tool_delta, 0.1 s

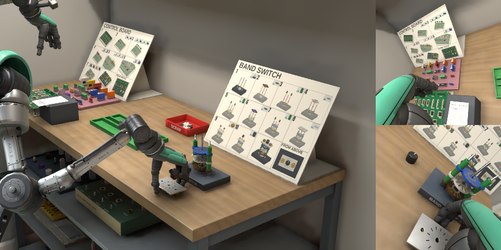R -46 667 1340, 1 100 -1, 79 0 61, 64, tips 15 7 125, 24 86 126, 6 86 126, -10 40 66, -21 39 60. L -479 397 1845, 0 100 0, -32 0 -95, 96, tips 15 12 123, 21 -106 124, 4 -106 125, -13 -107 122, -28 -104 102. Base. Camera 1525, 0 34 94, 100 -1 0

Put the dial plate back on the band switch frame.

R500500504500500500501t500500500i500500500m500500500r500501500l500500500 L500500500 B500500500
